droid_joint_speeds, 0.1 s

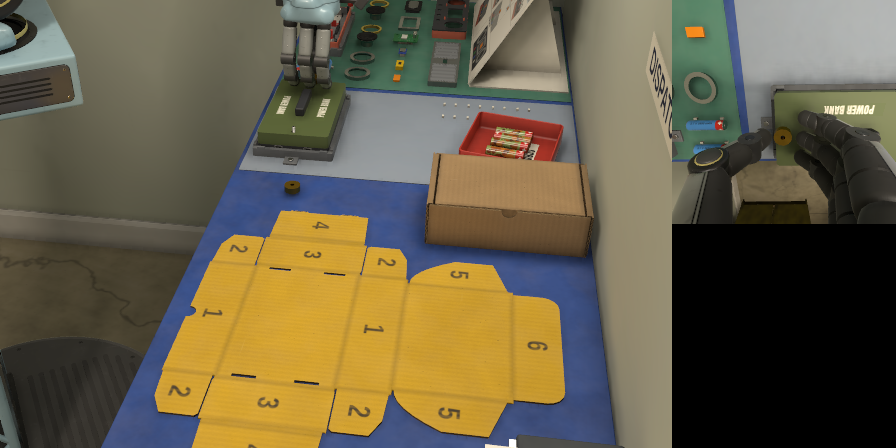R joints -29 39 -24 119 33 28 106, 617 82 892, 1 0 -100, -60 -80 0, 32, tips 0 -29 175, 30 26 178, 0 27 179, -30 26 178. Torso joints 551. Base. Camera 18 -1348 1610, 34 75 -57, 91 -41 0

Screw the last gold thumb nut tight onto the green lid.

[0.15, -0.25, 0.04, 0.14, -0.28, 0.03, -0.51, 0.79, 0.000, 0.000, 0.000, 0.000, 0.000, 0.000, 0.000, 0.000, 0.000, 0.000, 0.000, 0.000, -0.001, 0.000, 0.000, 0.00]
